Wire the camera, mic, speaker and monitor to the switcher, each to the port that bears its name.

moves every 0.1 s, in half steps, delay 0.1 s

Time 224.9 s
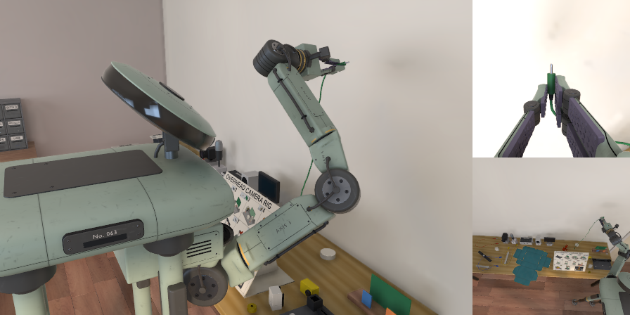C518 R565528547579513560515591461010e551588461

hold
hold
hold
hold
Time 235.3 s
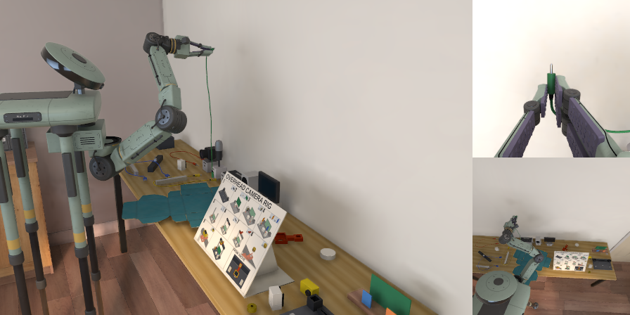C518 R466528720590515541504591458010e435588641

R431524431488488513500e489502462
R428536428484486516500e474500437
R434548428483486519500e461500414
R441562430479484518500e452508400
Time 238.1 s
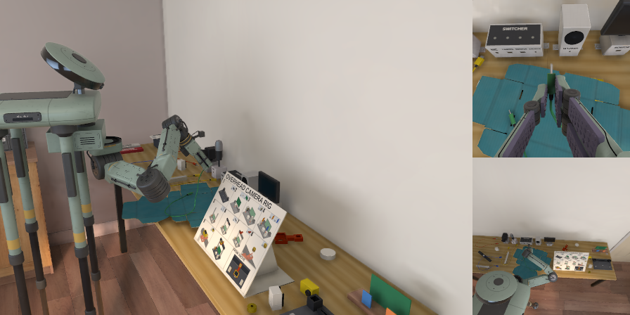C518 R465652692554580526543500410010e424637593

hold
hold
R511512496
R523528492
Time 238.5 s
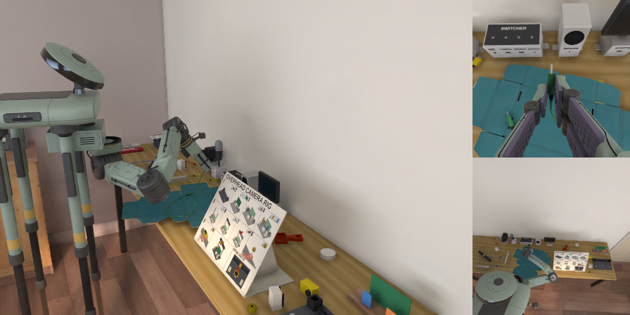C518 R465653692555580526543500410010e424638593

R538546487498500507500
R549558483496498512500
R557568482493498515500e504524505
R564576484490498519500e512514511
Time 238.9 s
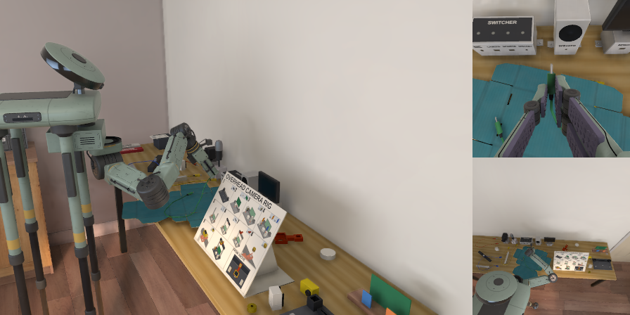C518 R473662690550583525543501410010e423644593

R564578488489498517500
R555570493492498513500
R546558499493498511500
R540548501495498510500
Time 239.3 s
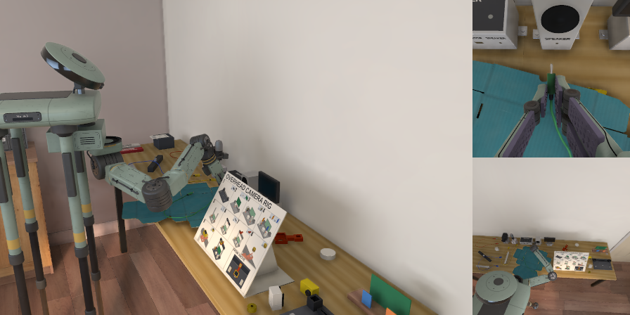C518 R486678687539590520545500411010e426648596

R530534506496500508500
R520520508
R510510505
hold
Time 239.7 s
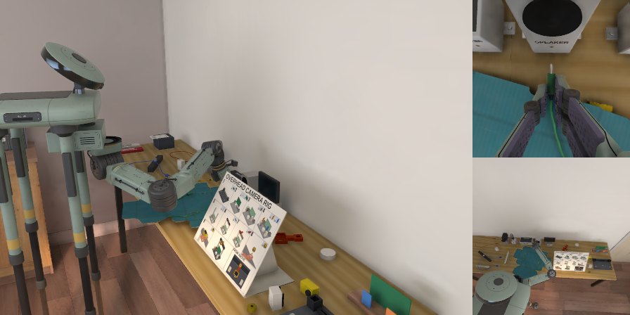C518 R492686688534593517545500411010e430650601

hold
hold
R508500506494500513500
R516502509490500525500
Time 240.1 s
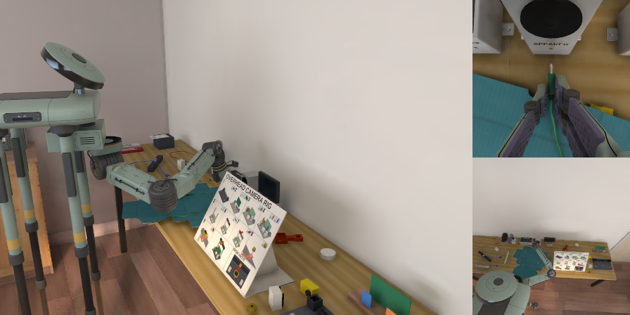C518 R493686688533593517545500411010e430650601

R522504514485500531500
R521504512486500526500
R516502509490500519500
R513500506495500510500
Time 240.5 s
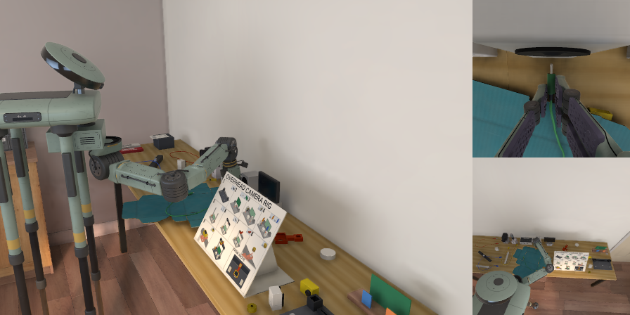C518 R497687691514599507545500411010e439645612

R510500505
R510500505
R513500506501500497500
R513500506
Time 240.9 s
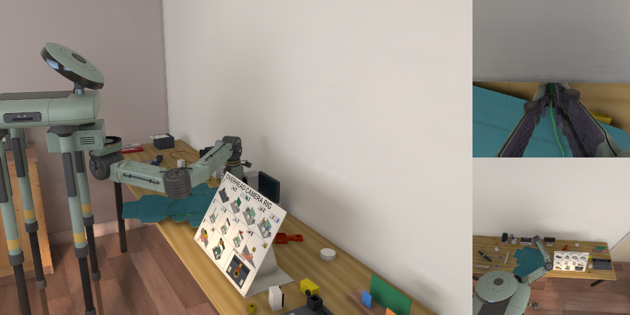C518 R500687692511599506545500411010e442644616

hold
hold
R503500501
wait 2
R506500504
R511500507501500497500
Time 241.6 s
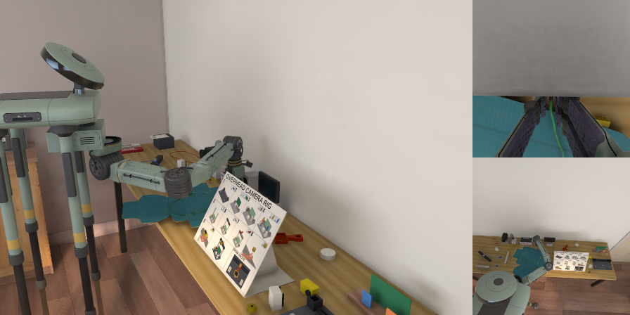C518 R501687692511599506545500411010e442644617

R513500508
R515502507e505492507
R515502507502500495500
R516502509
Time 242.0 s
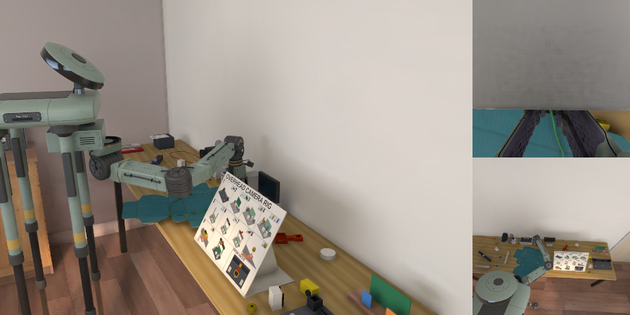C518 R502687693511599506545501411010e443643618

R521502512
R524502513504500492500
R526502512
hold
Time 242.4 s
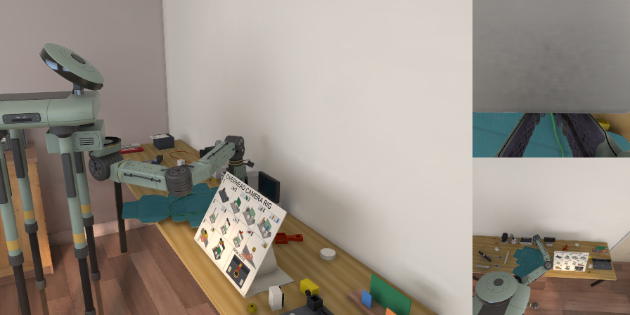C518 R502687693510599506545500411010e443643619

hold
R515502507504498492500
R508500504502498495500
R503500501503500497500
R498500501501500497500
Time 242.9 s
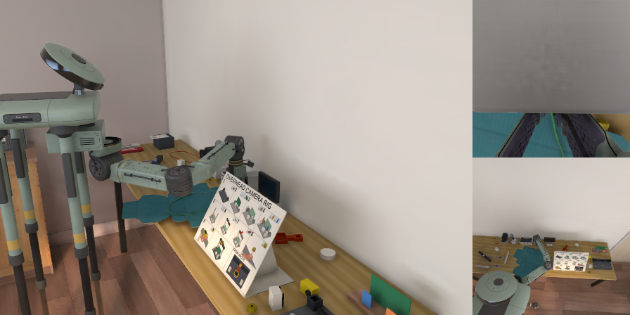C518 R502687693510599505546500411010e443643618

R496500501
hold
hold
R498500501501498502511
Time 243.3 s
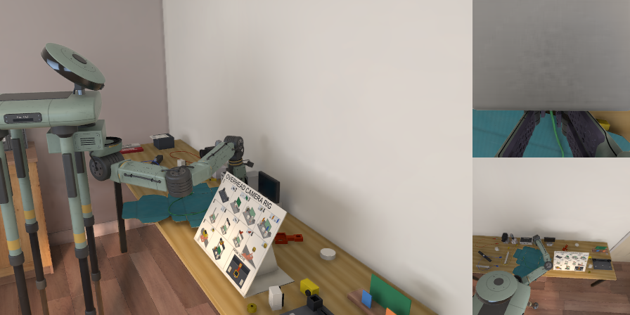C518 R502687693512599506545500411010e443643618

hold
R497500499
hold
hold
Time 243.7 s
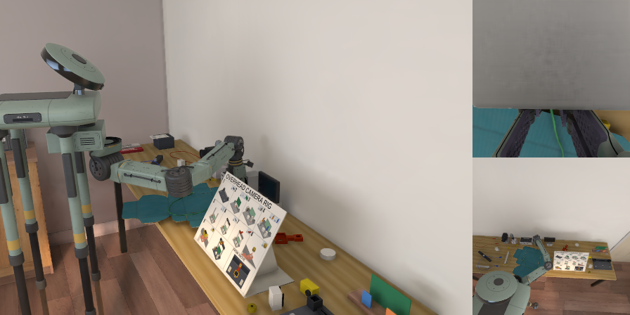C518 R502687693511599506546500411021e443643618

hold
R492484496500500500479
R483464493501500497500
R468446492502498493500
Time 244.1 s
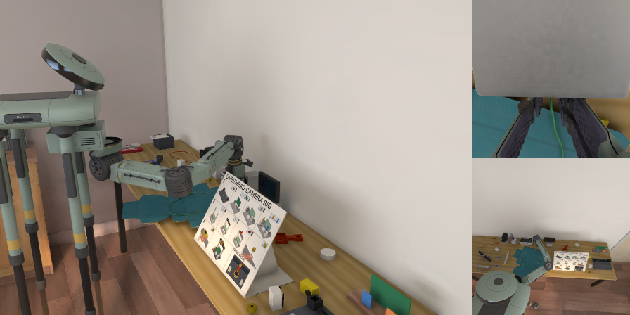C518 R501685692511599506546500411020e443643617

R455440493502496489516e476472462
R444448497505494479500
R433462502508492469500
R427476511510490467500
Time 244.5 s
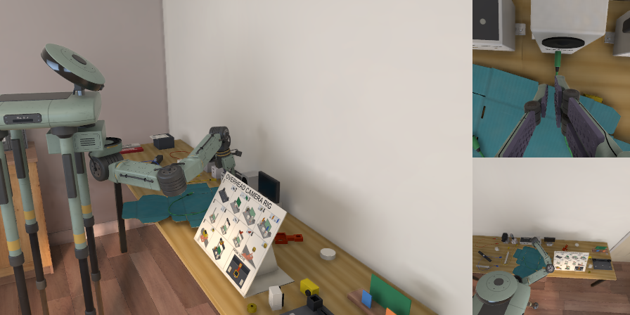C518 R490673691523597510549497413013e438638609

R423486517510488469500
R410492521508484474500
R399494525505480485500
R395498527502478499500e487502488
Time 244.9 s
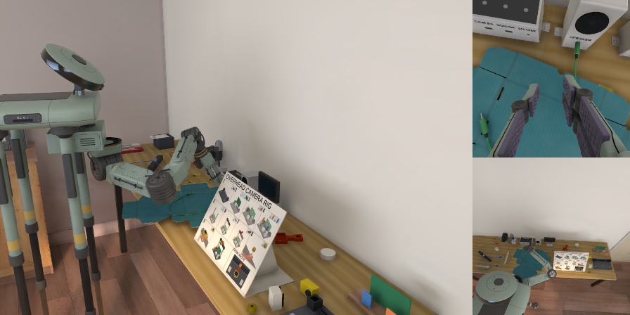C518 R472670695542589519556491418033e429641599

R391504528500476511500e499496498
R391508528496478518500
R397514528492480524500
R414516526491484522500
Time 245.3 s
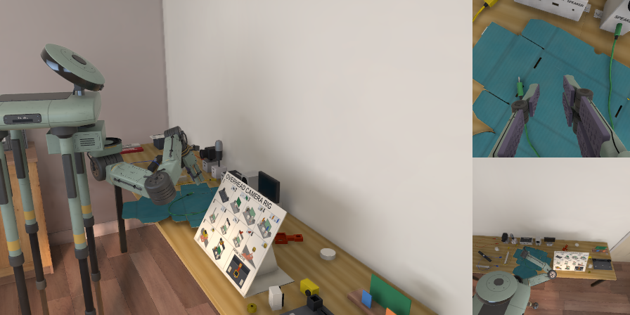C518 R449671700533591524569495428033e429642598

R430526525494490519500
R457532522496494514500
R481530519496498508500
R493520511
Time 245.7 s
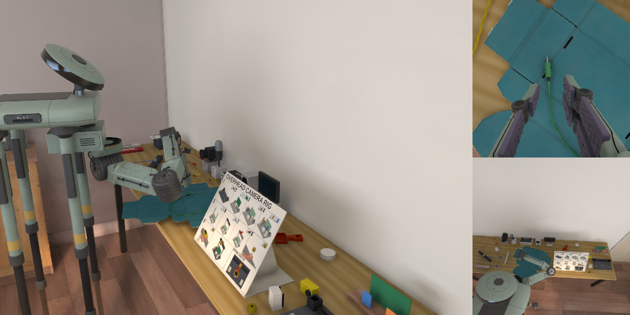C518 R437676705521595522574500432033e434641604

hold
R500500500501500502500
hold
R503502501500500500489
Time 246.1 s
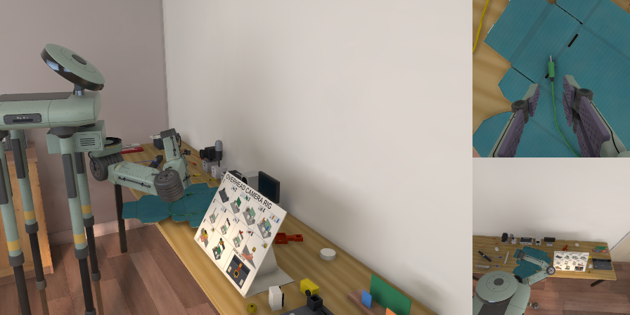C518 R436678706520596521574500432033e435642606

R506508504497498503500
R510516511494496506500
R514522514490496508500
R514526516489496510500
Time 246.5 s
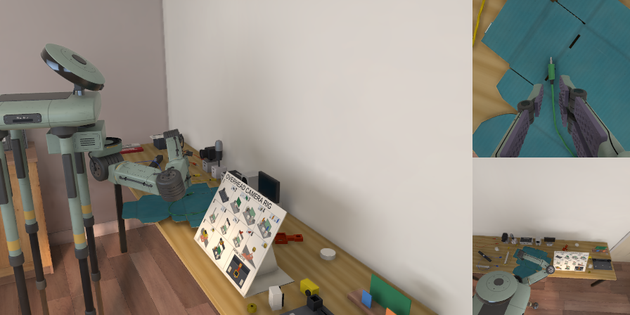C518 R438680708516597519575500434022e437642608

R514528514489496510500
R512532511489496510500
R506530506
R503524503496498501500
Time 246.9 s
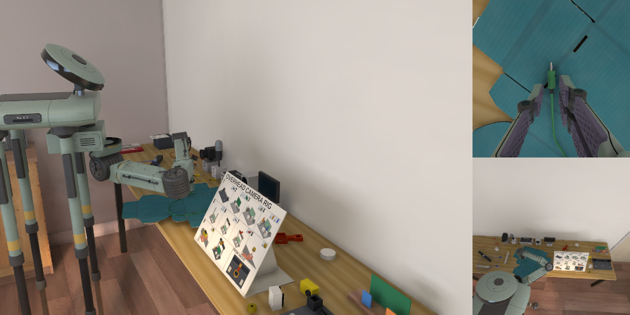C518 R441687710508599511577501436022e441643615

R501514502
hold
hold
R500500500
hold
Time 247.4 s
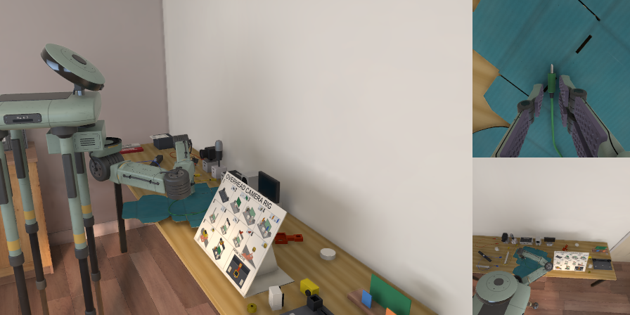C518 R441689711508599510577500436022e442644616

R500504500
R500506500
R500506500
R500506500
R500508500
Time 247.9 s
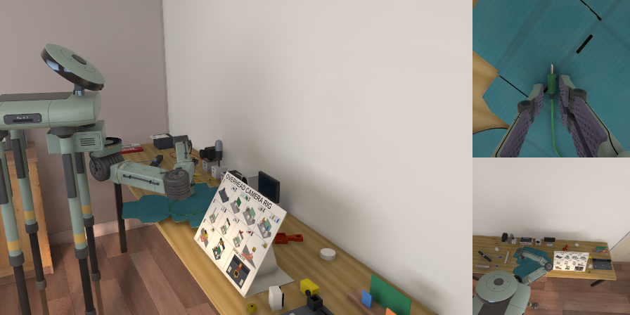C518 R441690711508599510577500436023e442645616

R500508500
R500506500
R500506500
R500508500
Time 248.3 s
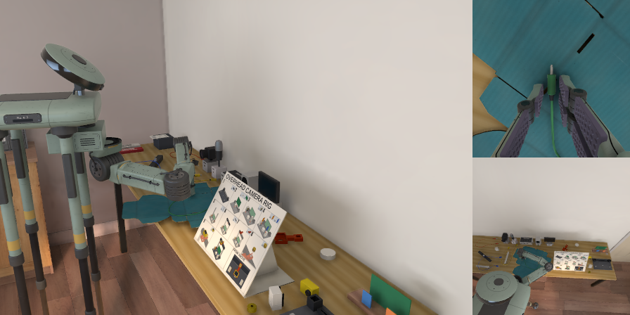C518 R441692711509599510577500436022e442646616

R500510500
R500500500
hold
hold
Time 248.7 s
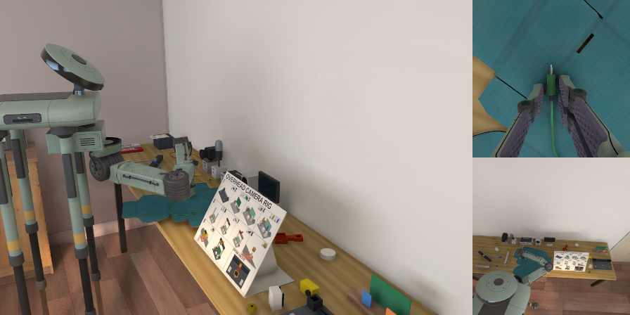C518 R441692711509599510577500436022e442646616

hold
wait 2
R500502500500500500495
hold
hold
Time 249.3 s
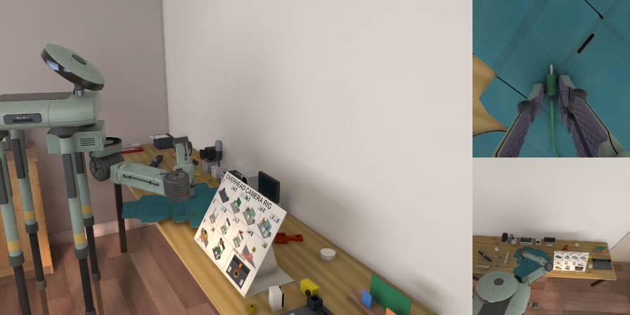C518 R441692711509599510577500436021e442646616

hold
hold
hold
R500502500503500501483
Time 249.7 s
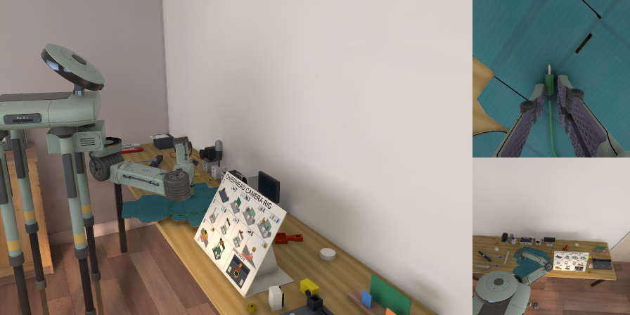C518 R441692711509599510577500436017e442646616

hold
R500502500500500500500
hold
hold
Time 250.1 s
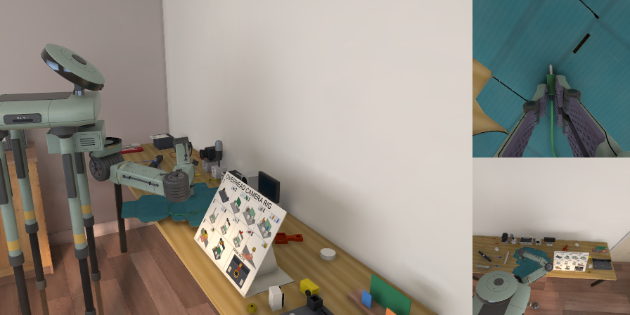C518 R441692710508599510577500436011e441646615

hold
hold
hold
hold
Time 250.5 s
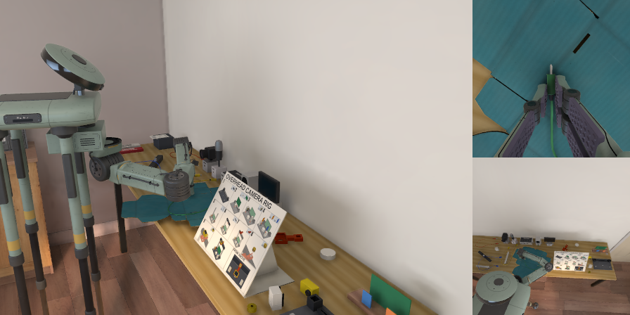C518 R441692711508599510577500436010e441646615

hold
R500486500
R499468498502500499500
R497454492504502494500
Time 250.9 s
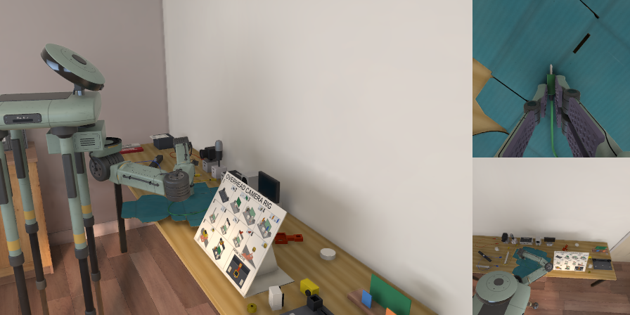C518 R441691711508599510577500436010e441646615

R498448488509506488500
R506450487514508480500
R517456488517512475500
R531466491519514474500
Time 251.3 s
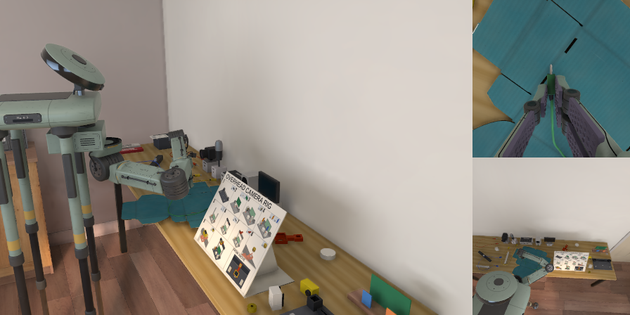C518 R441681709517597516575498433010e439643611

R545476495519516476500e474504469
R563488499517520481500e483508481
R578498504513524489500e495508498
R591508510508528499500
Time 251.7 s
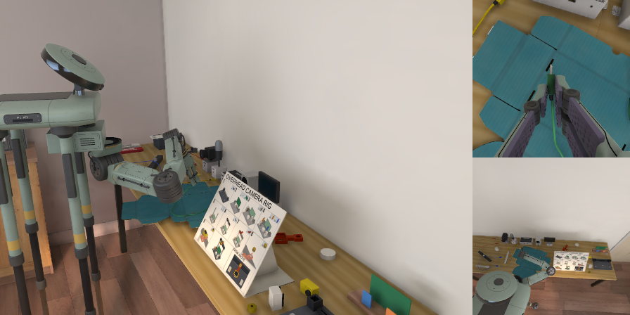C518 R450676707535590525565495424010e434643605

R591516512504528505500
R588526514501526508500
R573530515499520509500
R556534514498512507500
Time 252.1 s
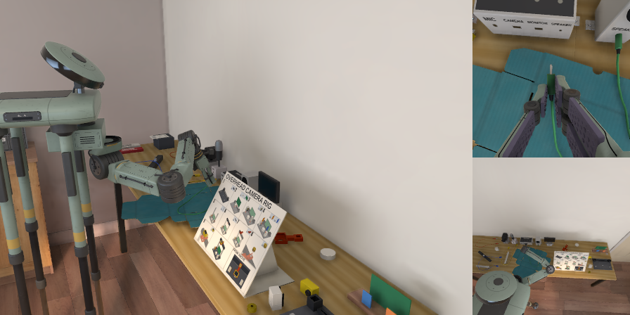C518 R469679710537590521549500413010e438645610

R545534514498506505500
R533526514
R521516512498500501500
R510508505
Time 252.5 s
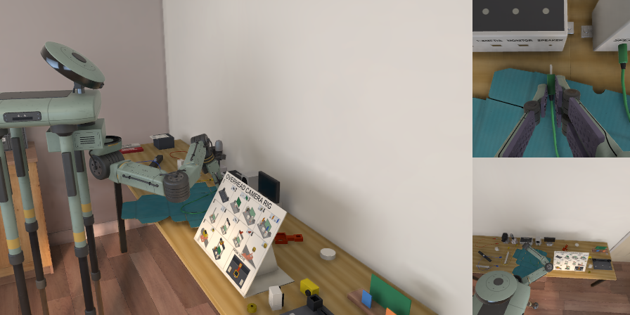C518 R479685713535592518544501410010e441647615

hold
R500500500
hold
R501500502499500503500
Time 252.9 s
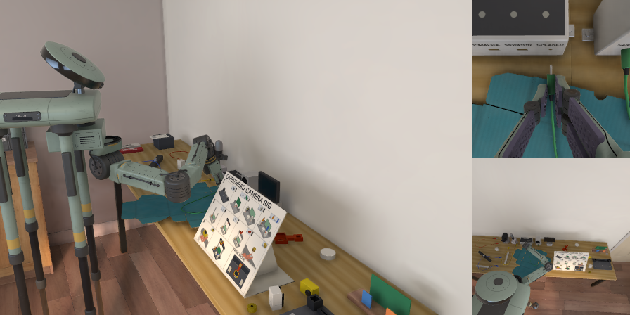C518 R481686714535592517544500410010e442647616

R508502504494500513500
R515502507489502523500
R519504512487502530500
R521504512487500528500
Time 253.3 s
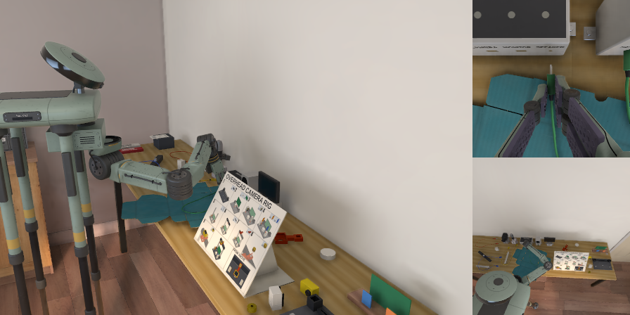C518 R482686714527596513544500410010e444646621

R518502509490500519500
R513500506494500508500
R511500507
R510500505
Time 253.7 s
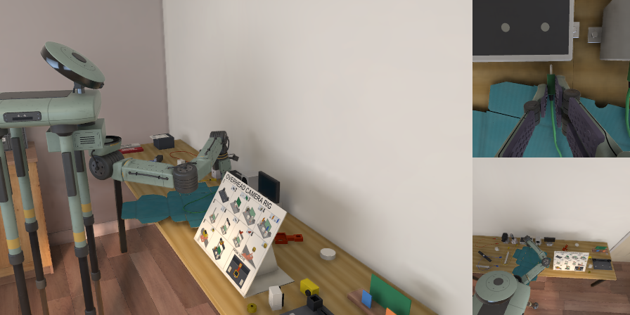C518 R486687717512599506543500410010e448644630

R511502507
R513502506501500497500
R515502505
hold
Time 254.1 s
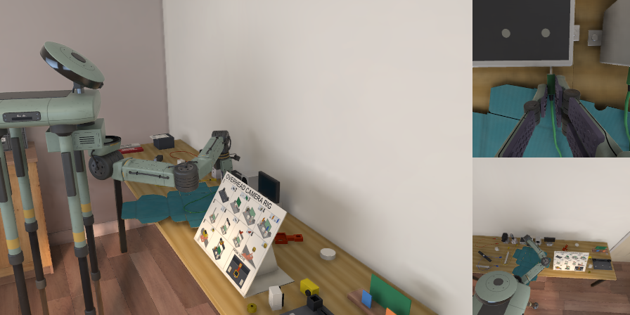C518 R487687717511599505544500410010e449643631

hold
R508500504
R503498501503502497500
R497500499
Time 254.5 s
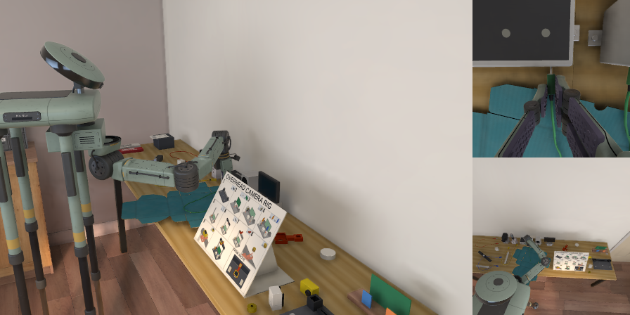C518 R487687717511599505544500410010e449643631

R492502496
R492500496
R497498499
R500498500
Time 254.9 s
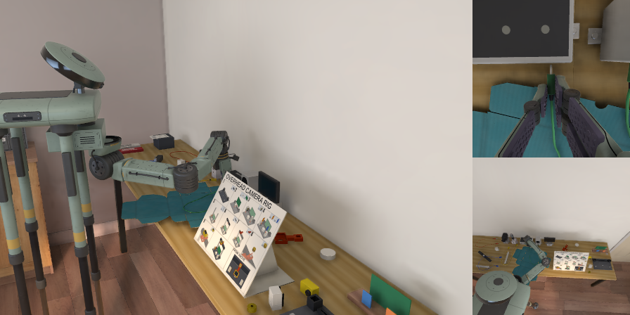C518 R486687717512599506543500410010e448644630

R503498501
R505498502
R508500506
R511500507
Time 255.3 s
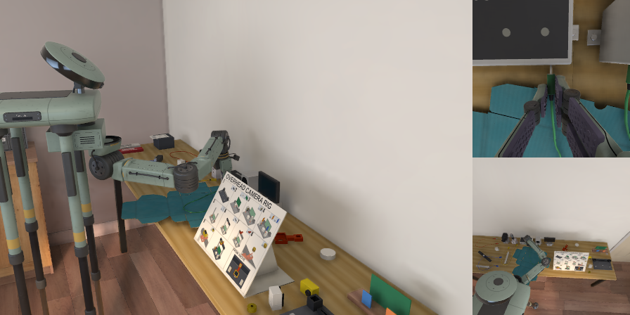C518 R487687717512599506543500410010e448644630

R512500504
R508500504
hold
R503500501
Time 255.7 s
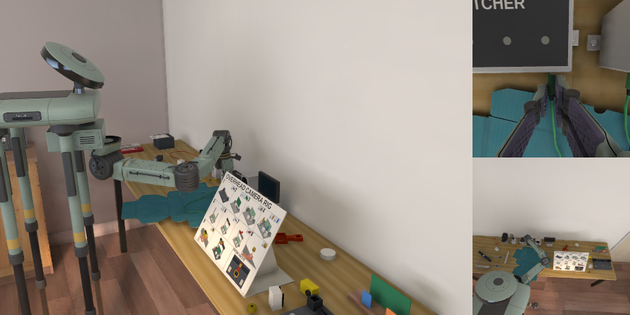C518 R489687718512599506543500410010e449644632

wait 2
R506500504501500497500e499494498
R510500505
R513500506
R515502507
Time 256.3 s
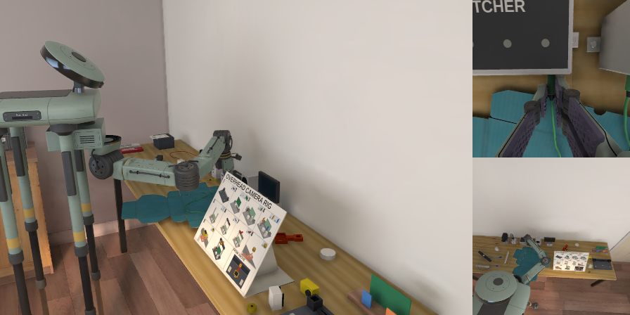C518 R489687718512599506543500410010e449643632

R515502507502500495500
R516502509
R520502510
R524502513504500494500
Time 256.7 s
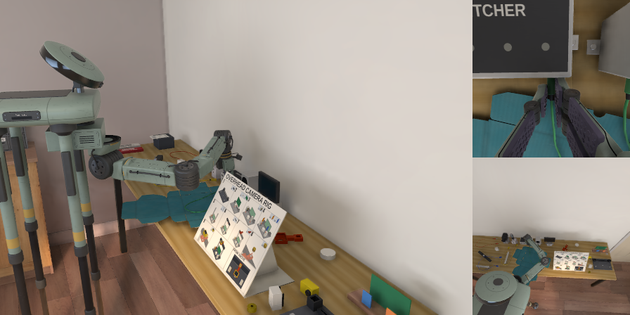C518 R490687718512599506543500410010e449643633

hold
hold
R515502507502500495500
R508500504503500497500
R503500501501500497500
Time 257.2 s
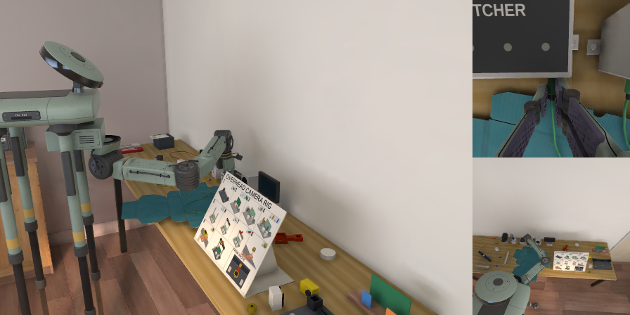C518 R490687718511599505544500410010e449643633

R497500499502500499500
R496500499
hold
hold
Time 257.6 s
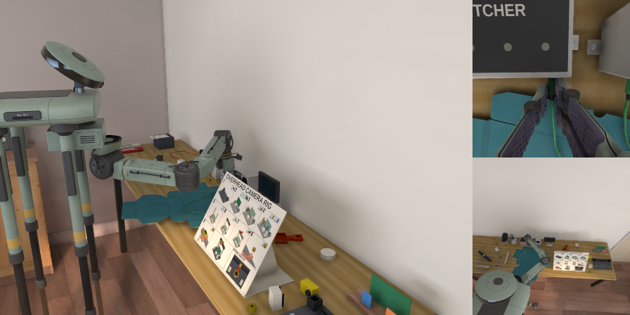C518 R490687718512599506543500410010e449643632

R500500500500500500500
hold
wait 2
R499500498500500500511
hold
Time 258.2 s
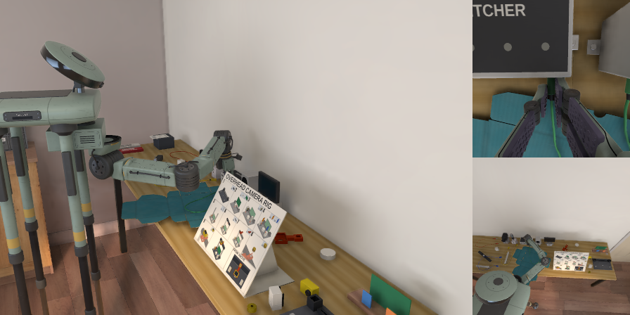C518 R490687718512599506543500410010e449643632

hold
hold
hold
hold
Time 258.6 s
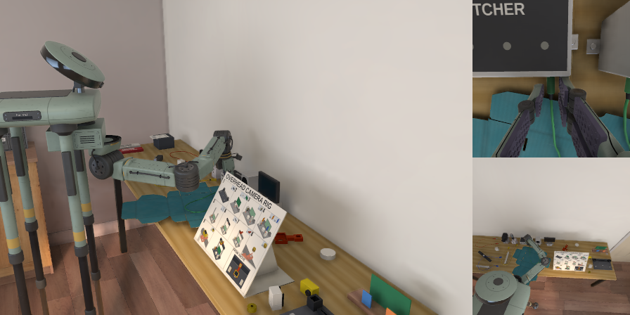C518 R490687718512599506543500410021e449643632

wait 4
R501498502
hold
hold
hold
R490486497498500501479
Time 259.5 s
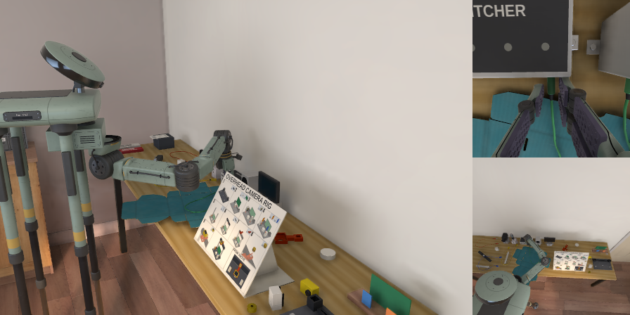C518 R490686718512599506543500410021e449643632

R481468494500500500500
R472450493502502495500
R465442497506504487518
R462448513512506479500
